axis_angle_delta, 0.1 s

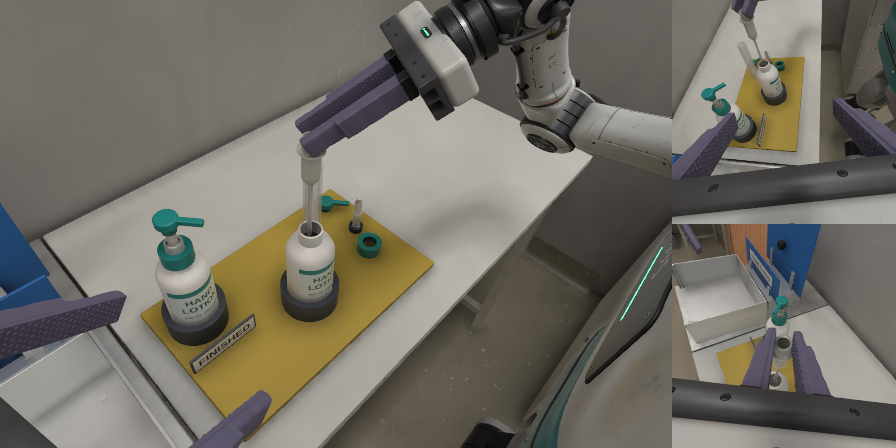R 481 45 333, 47 67 -58, 82 -57 1, 22. L 368 294 323, 19 -75 -63, -98 -20 -5, 128. Base. Camera 196 332 627, 44 -52 -73, -73 -68 5

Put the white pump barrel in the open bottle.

right position: 0.0 0.0 -5.1; rotation: 0.65 -0.20 0.73 0.1; gripper: 0.1
left position: 0.0 0.0 0.0
base: 0.0 0.0 0.0
